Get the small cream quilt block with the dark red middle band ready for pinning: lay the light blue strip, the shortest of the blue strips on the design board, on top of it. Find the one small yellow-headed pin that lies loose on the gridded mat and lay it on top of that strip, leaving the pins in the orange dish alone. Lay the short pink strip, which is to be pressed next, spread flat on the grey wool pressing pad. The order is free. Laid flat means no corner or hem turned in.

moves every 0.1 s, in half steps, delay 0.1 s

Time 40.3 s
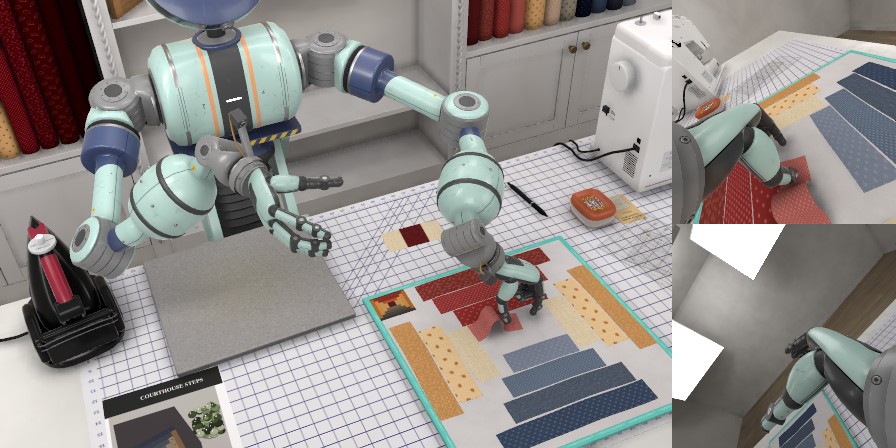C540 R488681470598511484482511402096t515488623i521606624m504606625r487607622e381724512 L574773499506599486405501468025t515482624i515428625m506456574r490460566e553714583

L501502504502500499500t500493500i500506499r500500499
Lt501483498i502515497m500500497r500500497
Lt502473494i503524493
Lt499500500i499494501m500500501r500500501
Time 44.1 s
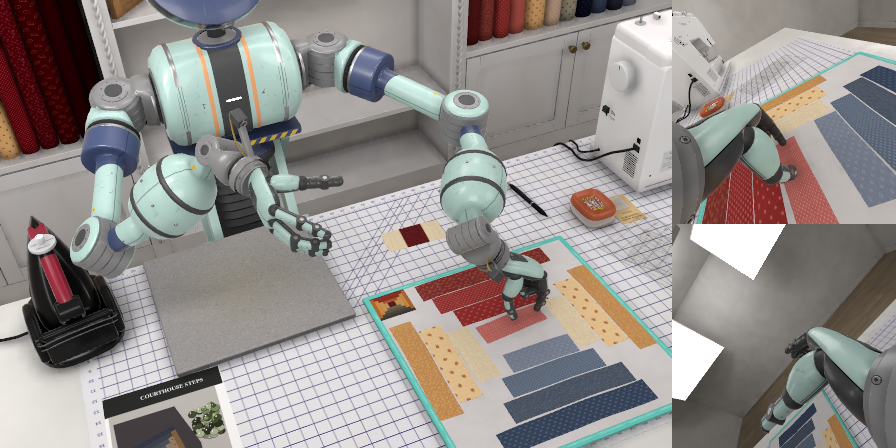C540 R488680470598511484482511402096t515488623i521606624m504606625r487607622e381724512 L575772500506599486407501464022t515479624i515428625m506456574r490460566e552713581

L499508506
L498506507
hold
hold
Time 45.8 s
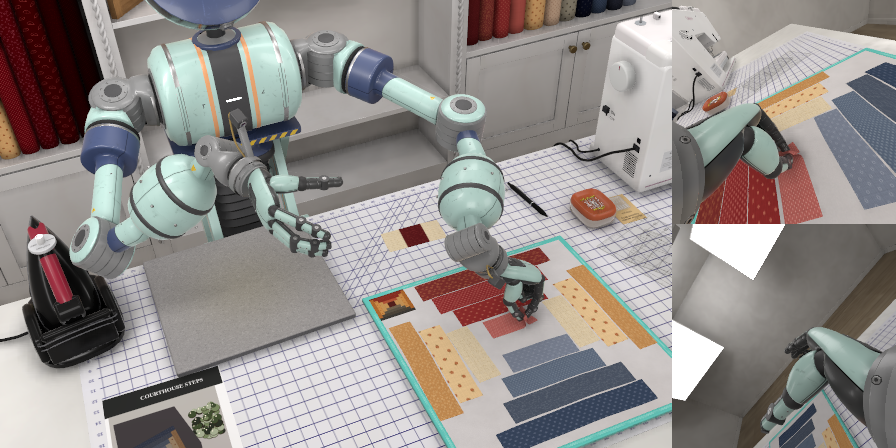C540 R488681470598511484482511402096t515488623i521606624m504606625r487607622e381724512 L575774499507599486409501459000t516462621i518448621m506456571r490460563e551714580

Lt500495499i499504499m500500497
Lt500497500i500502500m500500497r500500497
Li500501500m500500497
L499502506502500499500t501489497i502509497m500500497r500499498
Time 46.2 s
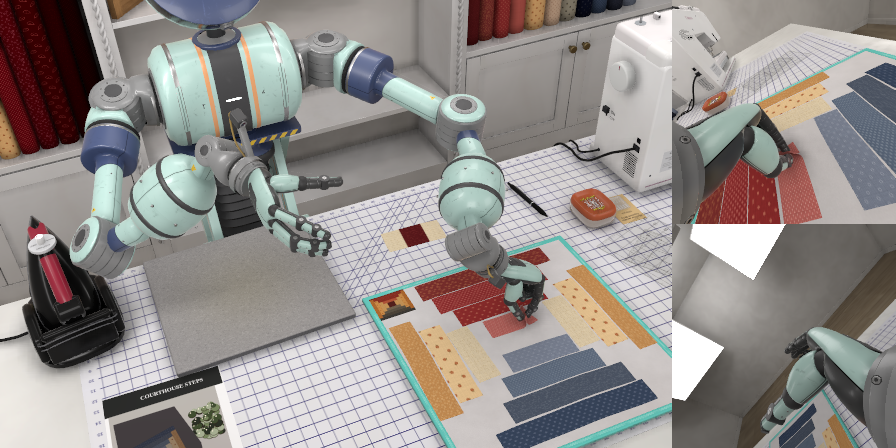C540 R488680470598511484482511402096t515488623i521606624m504606625r487607622e381724512 L575774499507599486409501459000t516462622i517447623m507456567r490459560e551714580

L499502506502500496500t502480491i503519491m500500497r500499498
Lt502479491i503520491
Lm500499498r500499498
Lt502478490
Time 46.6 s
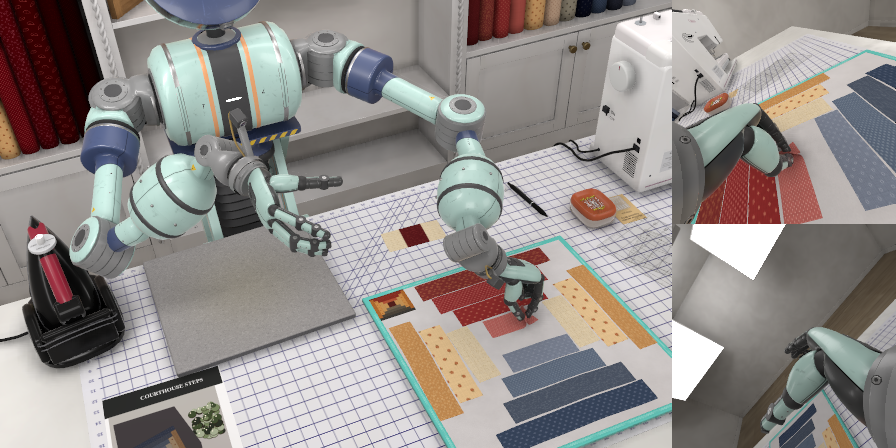C540 R488680470598511484482511402096t515488623i521606624m504606625r487607622e381724512 L575773500509599487409503459000t516462623i518448623m507456564r490458557e551714580

Lt502477490i503521490r500499499
hold
Lt502476490
Li504521489
L496502505
L498502504t503475489i505522489
L498500504i504522489
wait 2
L498498504
hold
Lt503474489
hold
Li504523488
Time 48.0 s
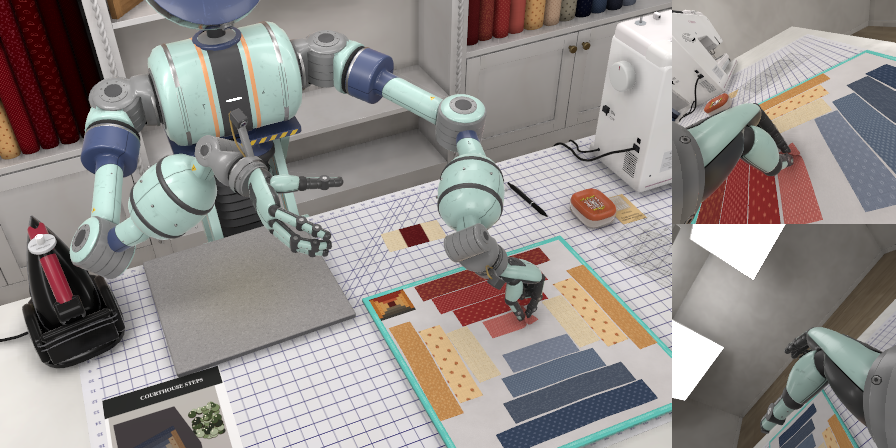C540 R488681470598511484482511402096t515488623i521606624m504606625r487607622e381724512 L575773499509599487409503459000t516462624i517448624m507455563r490457556e551714580

L498498504
hold
Lt503474488
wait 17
L496488505
L496476505t502477490i503521490
L495456506t502479492i503518492
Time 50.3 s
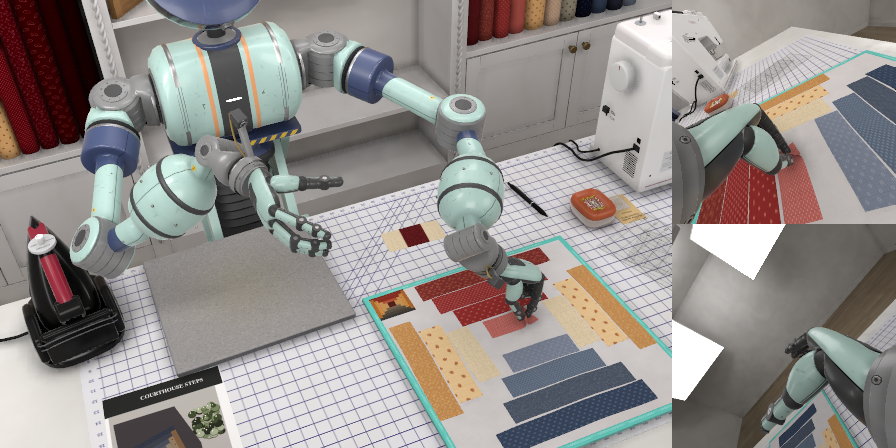C540 R488681470598511484482511402096t515488623i521606624m504606625r487607622e381724512 L575773499509599487409503459000t516462624i517448624m507455563r490457556e551714580

L490438510500502500500t502481493i503517493
L480416513500504500500t501482493i502516493
L469404518500508500500i503515493
L448406524500512500500t502482494i503515494
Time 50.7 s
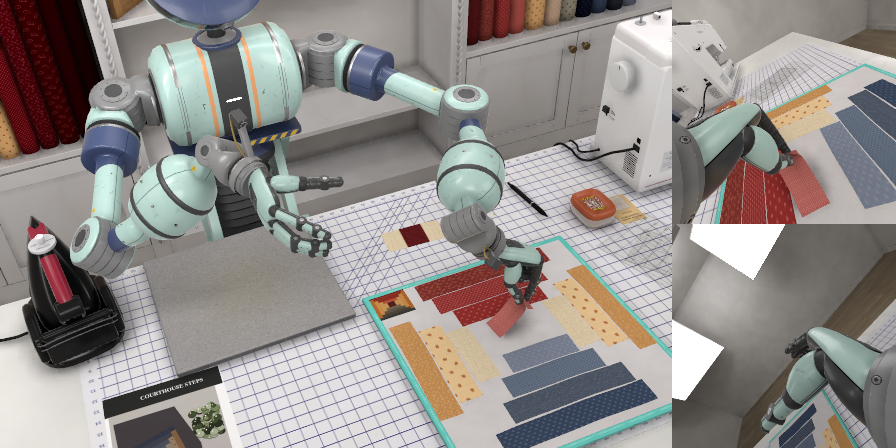C540 R488681470598511484482511402096t515488623i521606624m504606625r487607622e381724512 L573761501509599487408503460000t515463624i517448625m507455563r490457556e553708582

Re506502501 L430418530500516500500t501484494i498514494e501448502
L412442533501522502500t503487495i496512494e498438501
L402462536501526502500i496512494e493434498
L392478536501530502500e489440496
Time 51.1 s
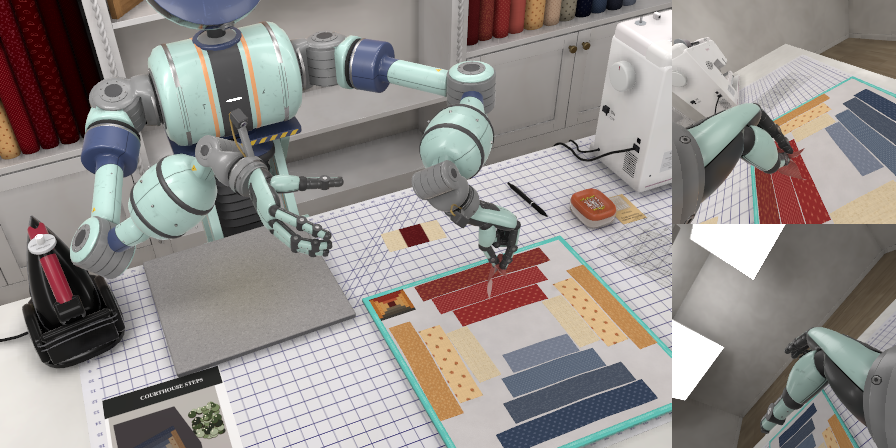C540 R488681470598511484482511402096t515488623i521606624m504606625r487607622e381724512 L562745505508599485405503469000t511458623i521450625m507455563r490457556e557697586

L391484535501530502500t508488496e480438487
L392490536501530502500e476442485
L391492535501530502500e473448480
L391496535502530503500e472468473
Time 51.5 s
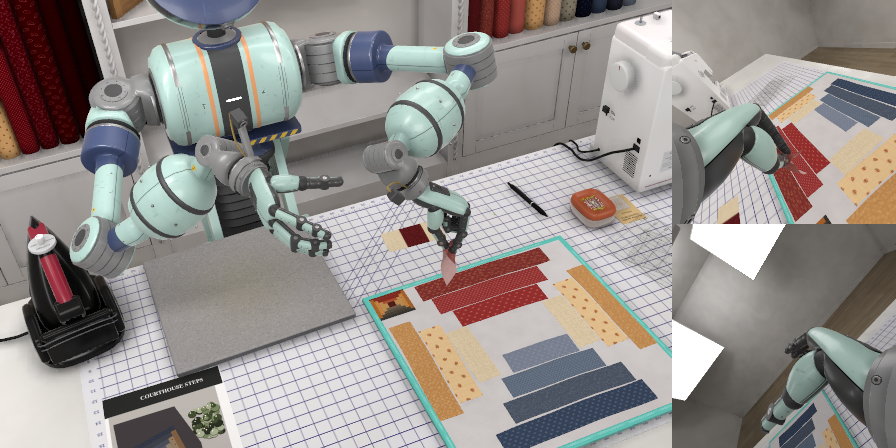C540 R488681470598511484482511402096t515488623i521606624m504606625r487607622e381724512 L538741513504599484400503492000t508458622i517449625m507455563r490457556e555683588

L389496536502530503500e472480469
L392500536501530502500e471492464
L391500535501532502500e468494461
L391498535501532502500e457476460
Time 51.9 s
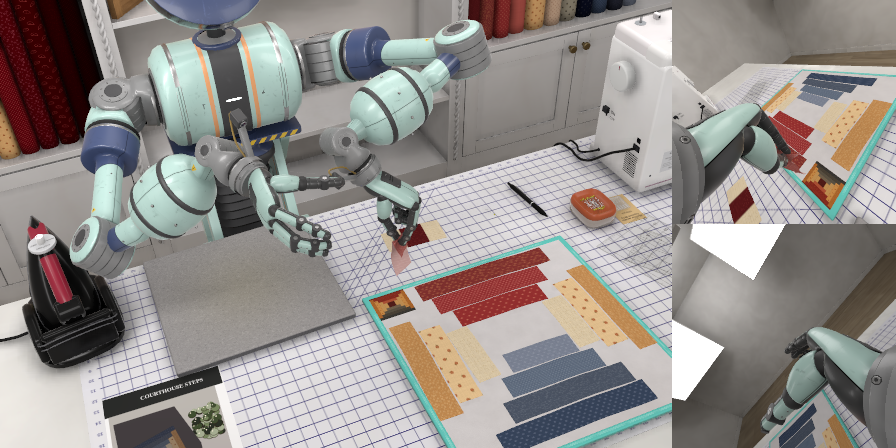C540 R488681470598511484482511402096t515488623i521606624m504606625r487607622e381724512 L515740520500599484401502514000t508458622i517449625m507455563r490457556e550676585

L392500533501530502500e452472459
L391502535501528502500e448484454
L389502536501528502500
L391504535500528503500
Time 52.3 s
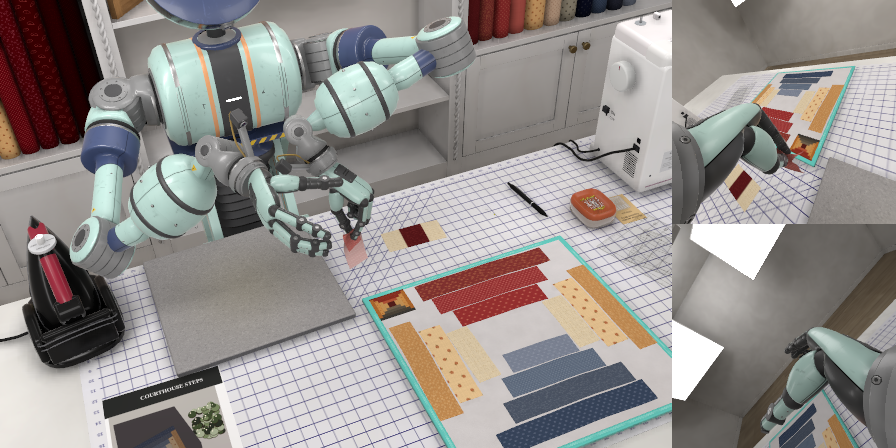C540 R488681470598511484482511402096t515488623i521606624m504606625r487607622e381724512 L493741527496599485406502535000t508458622i517449625m507455563r490457556e541670577

L394506535500526503500
L392506536501526502500
L394506535501524502500
L402508533501520502500
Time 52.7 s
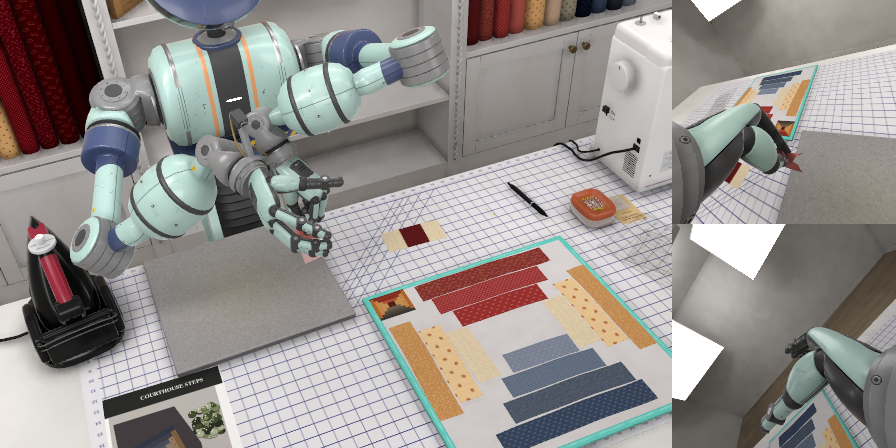C540 R488681470598511484482511402096t515488623i521606624m504606625r487607622e381724512 L470742534493599486415501553000t508458622i517449625m507455563r490457556e527669567

L419508529501516502500
L437508523501512502500
L452506516500508503500
L473504510500506500500
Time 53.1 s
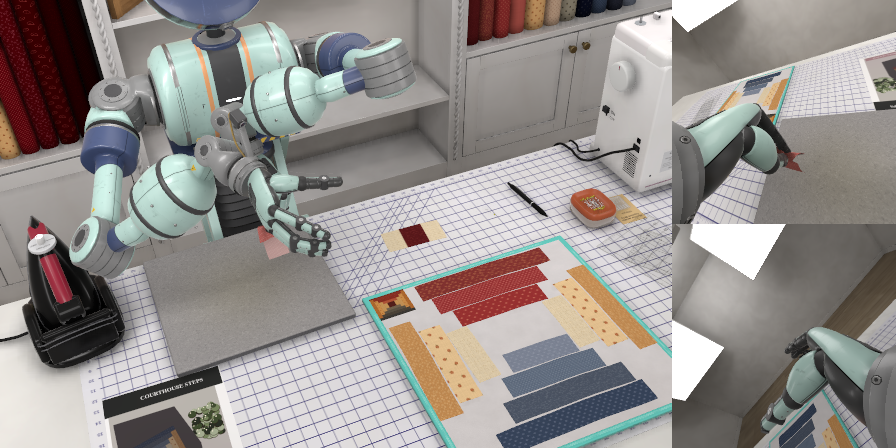C540 R488681470598511484482511402096t515488623i521606624m504606625r487607622e381724512 L453744539491599488422500563000t508458622i517449625m507455563r490457556e512670559

L489500506500502500500
L500498503
hold
hold
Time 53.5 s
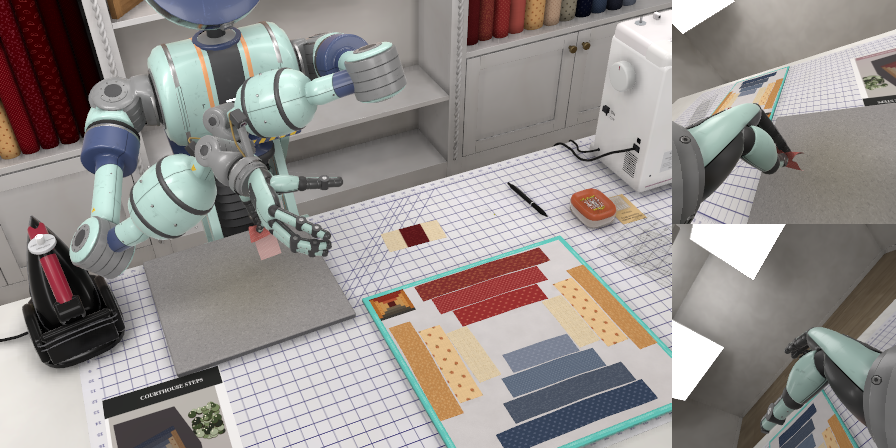C540 R488681470598511484482511402096t515488623i521606624m504606625r487607622e381724512 L449744540490599488424500564000t508458622i517449625m507455563r490457556e509670558

hold
hold
hold
L498518511
L499538516
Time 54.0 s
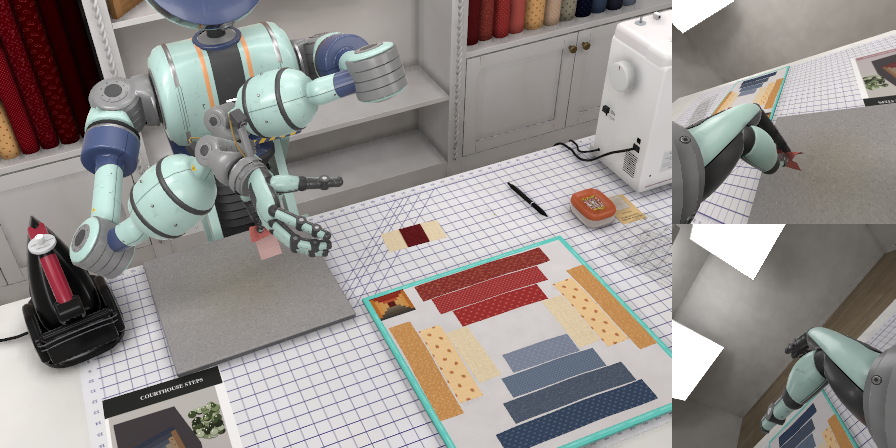C540 R488681470598511484482511402096t515488623i521606624m504606625r487607622e381724512 L450744540490599488423500564000t508458622i517449625m507455563r490457556e509670558

L501548504
L505546484
L512546463
L520546450
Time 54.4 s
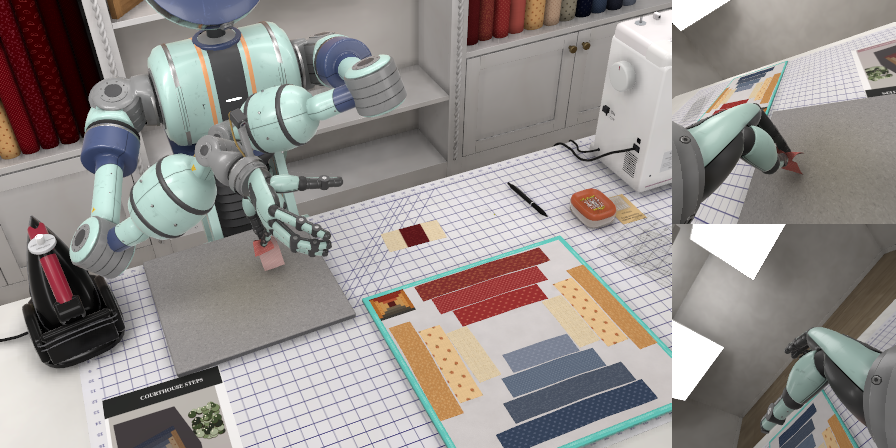C540 R488681470598511484482511402096t515488623i521606624m504606625r487607622e381724512 L450753539490599488424500564000t508458622i517449625m507455563r490457556e508676556

L525542436
L526536428
L526526428e526518505
L522518436
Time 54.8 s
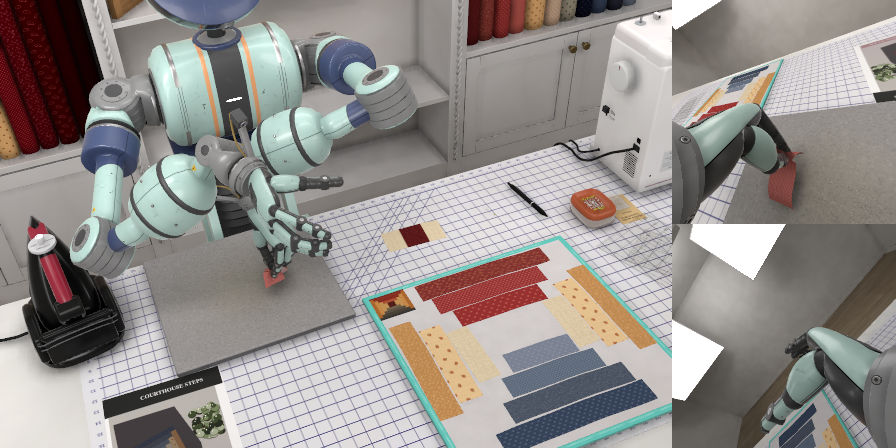C540 R488681470598511484482511402096t515488623i521606624m504606625r487607622e381724512 L455762526490599489424500564000t508458622i517449625m507455563r490457556e513681555

L516510455
L508508477
L500512497
L494516512
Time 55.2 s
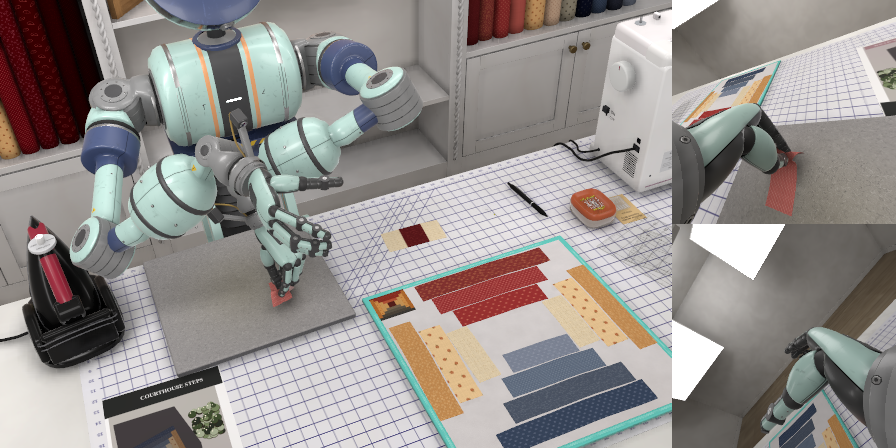C540 R488681470598511484482511402096t515488623i521606624m504606625r487607622e381724512 L459766515490599488424500564000t508458622i517449625m507455563r490457556e515683556

L492518519
L493516518
L494510512
hold
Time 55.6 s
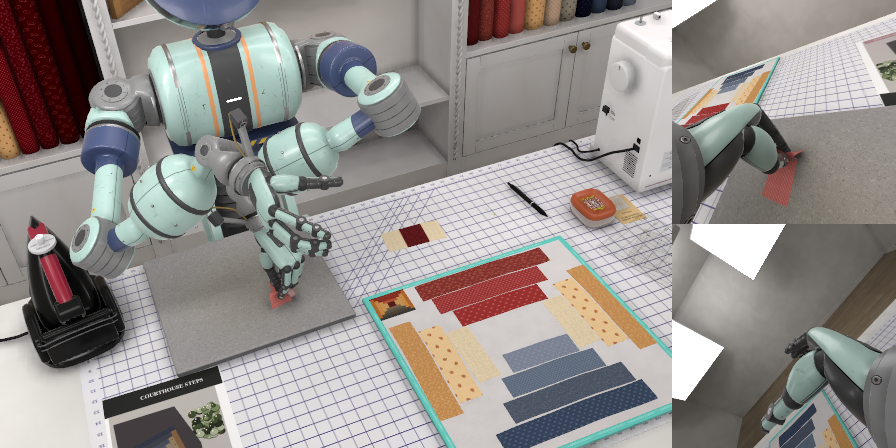C540 R488681470598511484482511402096t515488623i521606624m504606625r487607622e381724512 L458769518490599488424500565000t508458622i517449625m507455563r490457556e514685555

hold
L500498503
hold
L500502503
L498508501
L498512501
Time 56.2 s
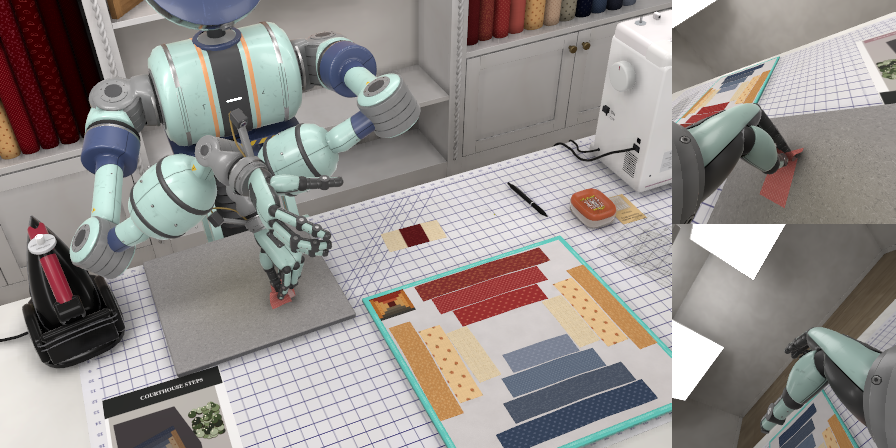C540 R488681470598511484482511402096t515488623i521606624m504606625r487607622e381724512 L458770518490599488424500565000t508458622i517449625m507455563r490457556e514686555

L500512503
L500510503
L500510503
L499500506
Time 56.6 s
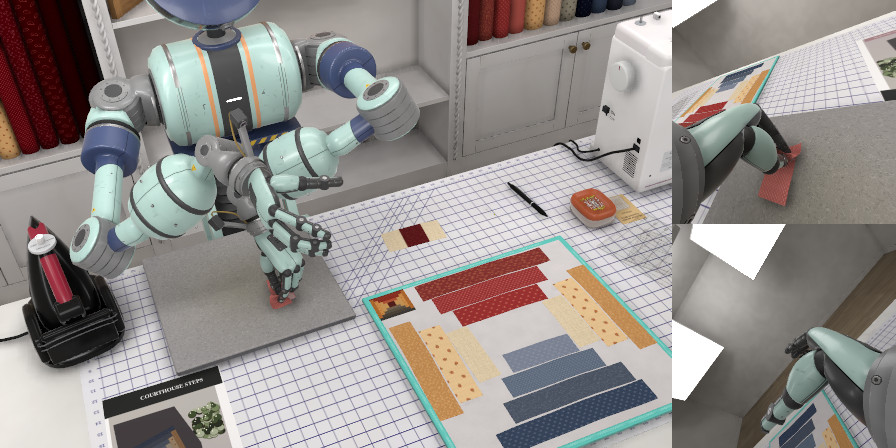C540 R488681470598511484482511402096t515488623i521606624m504606625r487607622e381724512 L458772518490599488423501564000t508458622i517449624m507455563r490457556e513687554

R498500501 Li502513495
hold
hold
hold
